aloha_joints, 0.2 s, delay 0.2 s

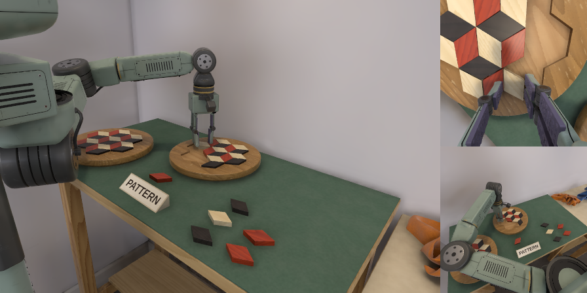R joints -57 101 81 101 78 97 76, 723 46 910, 0 0 -100, -85 53 0, 36. Torso joints 615. Base. Camera 21 -563 1270, 73 56 -38, 62 -79 3
[-0.988, 1.755, 1.409, 1.755, 1.361, 1.697, 1.330, 0.30, 0.615, 0.000, 0.000, 0.000]

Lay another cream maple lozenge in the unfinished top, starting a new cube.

[-0.979, 1.777, 1.383, 1.755, 1.333, 1.719, 1.330, 0.35, 0.615, 0.000, 0.000, 0.000]
